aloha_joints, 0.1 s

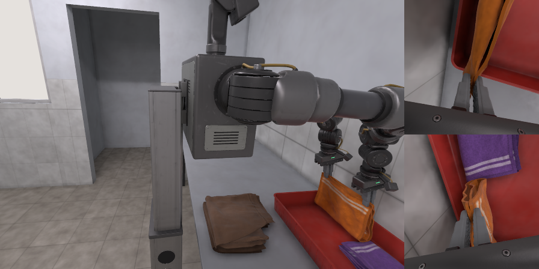R joints 89 12 -120 70 -55 -2 64, 647 -156 190, 22 -1 -98, -97 4 -22, 7. L joints 88 -5 -123 54 -55 6 62, 662 52 192, 22 0 -97, -97 4 -22, 7. Torso joints 910. Base. Camera -117 -645 638, 19 93 -30, 98 -19 4
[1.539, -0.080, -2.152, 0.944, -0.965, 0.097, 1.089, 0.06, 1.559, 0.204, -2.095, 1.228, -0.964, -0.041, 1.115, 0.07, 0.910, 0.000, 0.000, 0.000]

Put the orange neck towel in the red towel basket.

[1.528, -0.040, -2.134, 1.049, -0.948, 0.009, 1.136, 0.04, 1.541, 0.220, -2.095, 1.287, -0.951, -0.104, 1.147, 0.04, 0.911, 0.000, 0.000, 0.000]
